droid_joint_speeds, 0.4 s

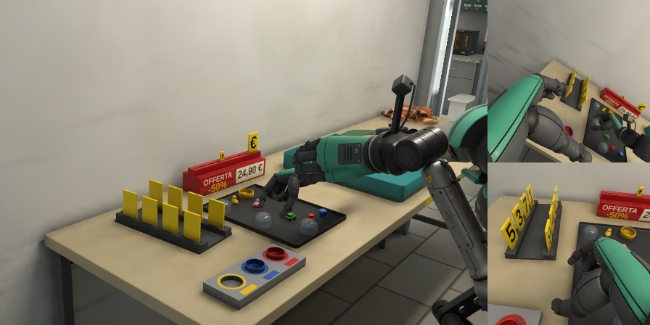R joints 63 62 -58 122 30 -81 119, 567 -231 944, 45 33 -83, 60 -80 1, 40, tips 15 9 124, 15 85 126, 6 43 74, -10 40 66, -22 39 59. L joints 60 36 -13 110 83 -77 65, 512 88 1190, -13 -89 -43, -99 11 5, 96, tips 15 12 123, 21 -106 124, 4 -106 125, -13 -107 122, -28 -104 102. Torso joints 222. Base. Camera 748 994 1480, -8 -94 -32, -100 7 5

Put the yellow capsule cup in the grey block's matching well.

[-0.13, 0.25, 0.13, -0.10, -0.06, -0.17, 0.37, 0.58, 0.000, 0.000, 0.000, 0.000, 0.000, 0.000, 0.000, 0.000, 0.000, 0.000, 0.000, 0.000, 0.000, 0.000, 0.000, 0.00, 0.00, 0.00, 0.00, 0.00, 0.00, 0.00, 0.00, 0.000, 0.000, 0.000, 0.000, 0.000, 0.000, 0.000, 0.000, 0.000, 0.000, 0.000, 0.000, 0.000, 0.000, 0.000, 0.000, 0.000, 0.000, 0.000]
